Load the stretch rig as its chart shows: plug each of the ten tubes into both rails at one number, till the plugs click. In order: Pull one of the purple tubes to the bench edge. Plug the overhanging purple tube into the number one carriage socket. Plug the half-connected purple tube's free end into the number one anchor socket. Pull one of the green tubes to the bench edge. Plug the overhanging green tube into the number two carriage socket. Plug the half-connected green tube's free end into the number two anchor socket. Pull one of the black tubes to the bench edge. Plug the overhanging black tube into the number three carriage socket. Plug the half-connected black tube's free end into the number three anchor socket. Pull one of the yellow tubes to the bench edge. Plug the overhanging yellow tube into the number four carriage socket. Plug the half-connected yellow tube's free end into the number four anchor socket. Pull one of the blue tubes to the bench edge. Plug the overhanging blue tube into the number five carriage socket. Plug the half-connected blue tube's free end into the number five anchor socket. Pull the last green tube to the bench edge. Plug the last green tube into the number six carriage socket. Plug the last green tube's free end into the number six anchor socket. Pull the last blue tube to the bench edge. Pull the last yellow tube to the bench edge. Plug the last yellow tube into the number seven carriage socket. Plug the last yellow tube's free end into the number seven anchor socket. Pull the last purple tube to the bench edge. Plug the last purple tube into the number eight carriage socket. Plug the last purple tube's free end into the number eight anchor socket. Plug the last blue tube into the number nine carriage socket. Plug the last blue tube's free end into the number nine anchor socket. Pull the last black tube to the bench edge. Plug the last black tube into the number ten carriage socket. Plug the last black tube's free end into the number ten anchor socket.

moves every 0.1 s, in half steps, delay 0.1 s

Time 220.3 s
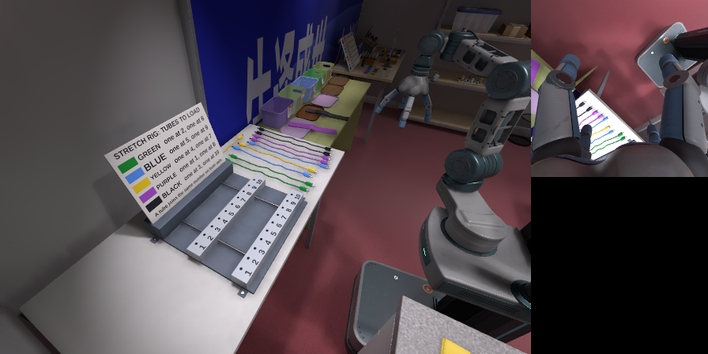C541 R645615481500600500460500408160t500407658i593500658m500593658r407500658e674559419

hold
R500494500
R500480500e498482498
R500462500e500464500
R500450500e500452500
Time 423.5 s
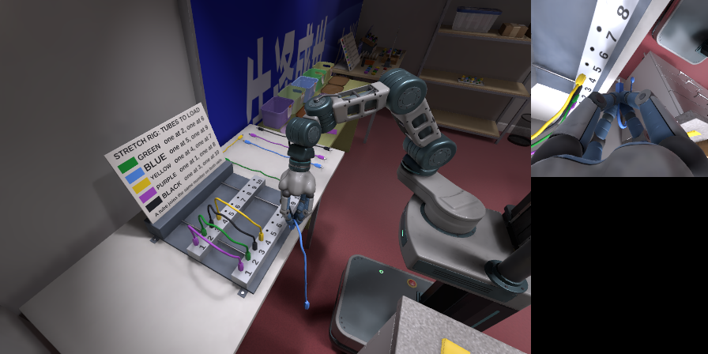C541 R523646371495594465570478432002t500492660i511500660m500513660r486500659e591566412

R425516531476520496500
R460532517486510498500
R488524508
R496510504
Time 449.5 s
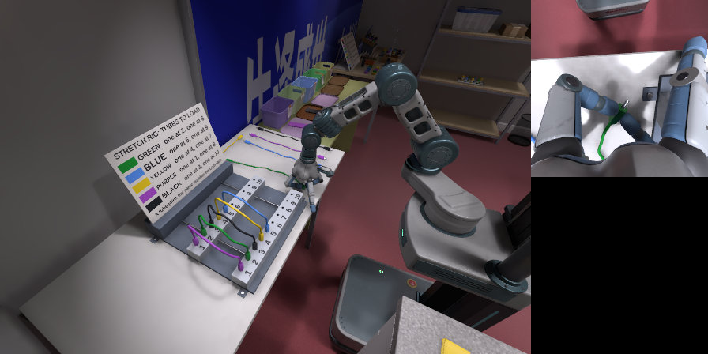C541 R545679435499600500402499479010t500486626i619500643m500515626r380500642e597565426

R562482475508486514500t500503498i493500505m500495497r507500505
R581498467510478516500i493500505r507500505e586466477
R589506464512476518500i493500505r507500505
R589512464514478518500t500503499i493500505r507500505
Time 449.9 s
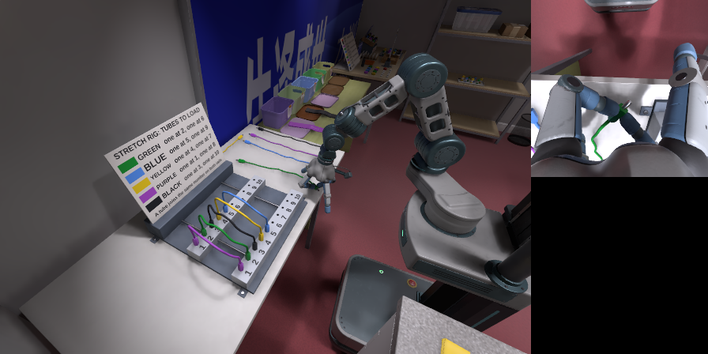C541 R558676430489599506406491467009t500486626i610500649m500514626r389500648e611558423

R585514467514480516500i494500504r507500504
R573518469510486510500t500501500i497500502m500497498e550492475
R560522473504492504500i502500499m500498499r502500501e534502481
R542520477i504500497r501500500e518508486
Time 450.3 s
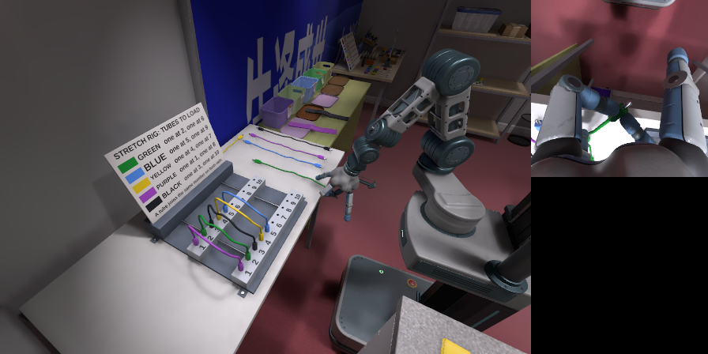C541 R574679423478597512412486455009t500487627i605500653m500514627r397500653e625554417

R524516486i505500497m500498498e510504492
R512508492t500501500i505500496m500497498e504502496
R506504498e504504498
R500500500500500500500i503500497r499500499e502498500
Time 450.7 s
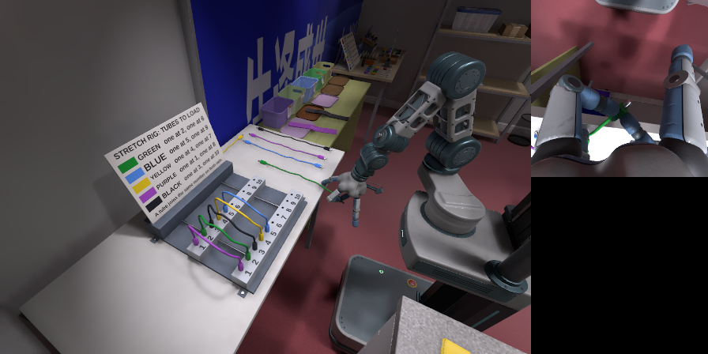C541 R579682421478597512412486454009t500486627i611500649m500514627r397500653e627555415

R500500500
hold
hold
hold
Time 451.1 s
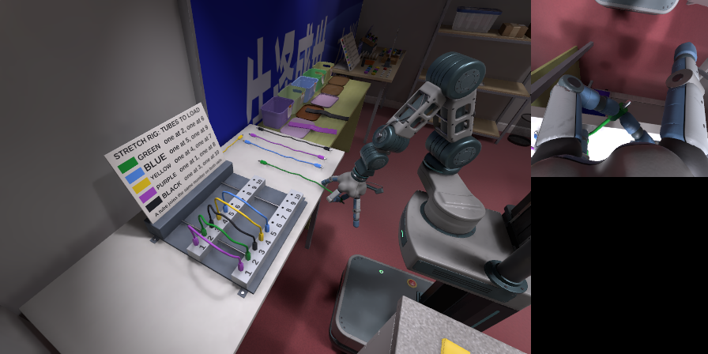C541 R579682420478597512412486454009t500486627i613500648m500514627r397500652e627555415

Rr499500500
Rm500499499
Rt500499500m500501500r501500500
Rt500497500m500503500r501500500
Rt500495500m500505500
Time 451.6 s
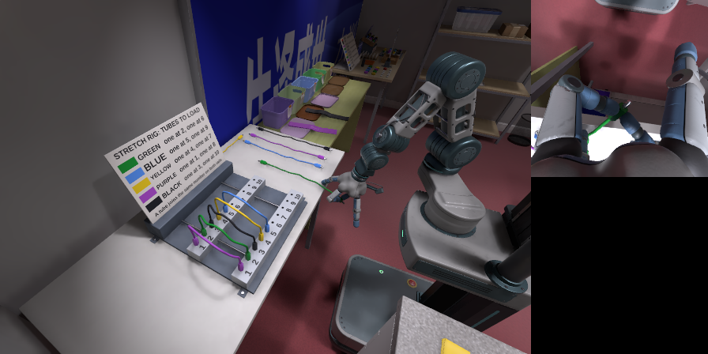C541 R579682420478597512412486454010t500486627i613500648m500515628r396500652e627555415

Rt500489500i504500497m500510500r492500496
Rt500491500i507500494r489500493
Ri507500494r488500492
Ri507500494r488500492
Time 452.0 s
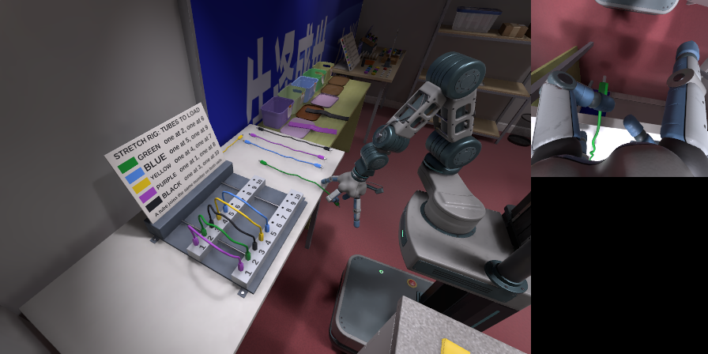C541 R579682420478597512412486454030t500475627i617500644m500524628r389500648e627555415

Ri505500495r490500492
Ri504500497
Rr496500497
hold
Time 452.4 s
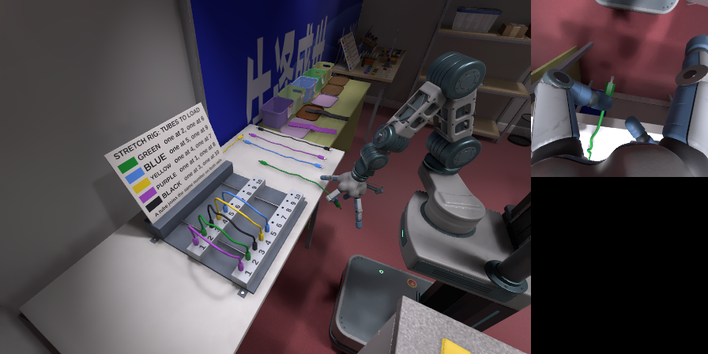C541 R579682421478597512412486454032t500474627i623500639m500525628r378500640e627555415

R500494500
R498486500r499500499
R494474504496500492500
R488462506492500484500
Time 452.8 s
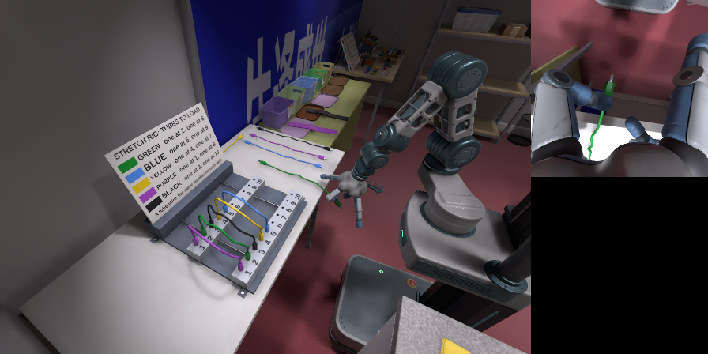C541 R579680421478597512412486454032t500474627i624500638m500525628r376500638e629554416

R486460506490500480500
R488466506490500482500
R492478504
R496490502498500496500
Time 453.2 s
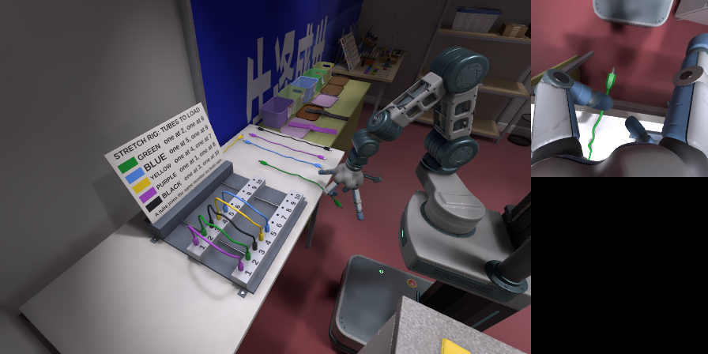C541 R577673422489599506411493455032t500474627i624500638m500525628r376500638e630553418

hold
hold
hold
Rt500496506i498500502m500504506r502500502
